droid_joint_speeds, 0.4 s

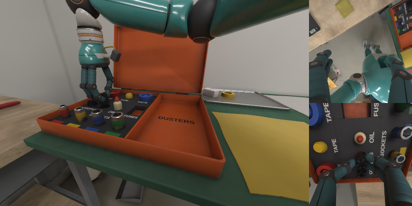R joints 82 46 -58 83 82 -98 -69, 527 -159 965, 1 -1 -100, -51 86 -1, 21, tips 0 -19 145, 12 19 146, -12 19 146. L joints -5 147 56 84 -32 113 -48, 290 234 1353, 0 0 -100, 0 -100 0, 126, tips 0 75 145, 12 -74 147, -12 -74 147. Torso joints 481. Base. Head -43 23. Camera 176 -63 1073, 67 -63 -39, -68 -73 0

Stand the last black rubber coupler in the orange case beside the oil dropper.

[-0.01, 0.00, 0.00, 0.01, -0.01, 0.01, 0.00, 0.95, 0.000, 0.000, 0.000, 0.000, 0.000, 0.000, 0.000, 0.000, 0.000, 0.00, 0.00, 0.00, 0.00, 0.00, 0.00, 0.00, 0.00, 0.000, 0.000, 0.000, 0.000, 0.000, 0.000, 0.000, 0.000, 0.000, 0.000, 0.000, 0.000, 0.000, 0.00, 0.00]
